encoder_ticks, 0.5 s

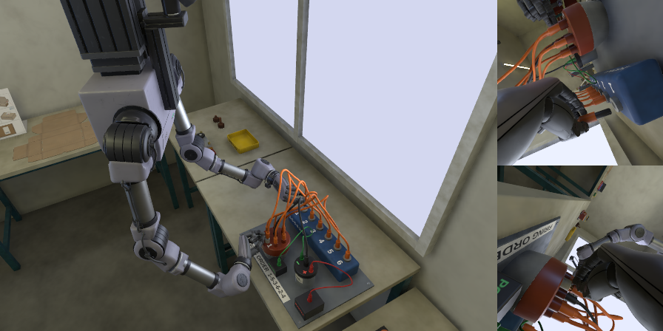R joints -8 6 55 -75 80 -39, 362 -96 946, 81 59 -7, -59 81 4, 0, tips 11 48 121, 21 51 125, 5 57 126, -11 41 61, -27 38 55. L joints 3 -2 57 -76 47 -23, 535 86 972, 96 -16 -24, 15 99 -4, 9, tips 13 -33 124, 21 -57 125, 5 -57 125, -12 -43 56, -28 -40 51. Torso joints 759. Base. Camera 369 -908 1983, -4 77 -64, 100 0 -6
1956,2121,2673,1200,2958,1605,0,11,48,121,21,51,125,5,57,126,-11,41,61,-27,38,55,2080,2023,2695,1184,2585,1791,9,13,-33,124,21,-57,125,5,-57,125,-12,-43,56,-28,-40,51,759,0,0,2048

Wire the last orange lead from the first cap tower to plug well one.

1900,2123,2778,1208,2901,1646,24,15,27,124,22,66,126,5,66,126,-11,40,66,-27,37,59,2080,2023,2694,1184,2585,1791,0,17,-58,115,20,-46,120,5,-45,120,-12,-43,56,-27,-40,51,759,0,0,2048
